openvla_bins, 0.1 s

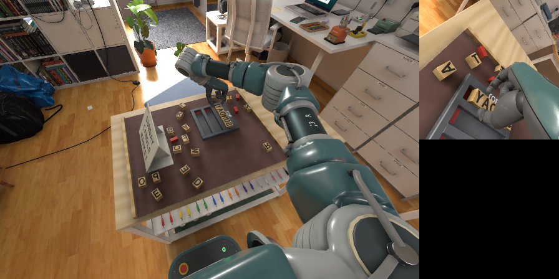R 35 -160 714, 8 72 69, 92 -32 23, 18, tips 15 24 124, 15 69 124, 7 44 64, -10 42 56, -22 42 51. Base. Camera 550, 0 -58 -81

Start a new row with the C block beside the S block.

117 138 119 134 112 113 46 128 128 128 128 128 128 128 127 129 128 129 131 127 129 129 128 128 128
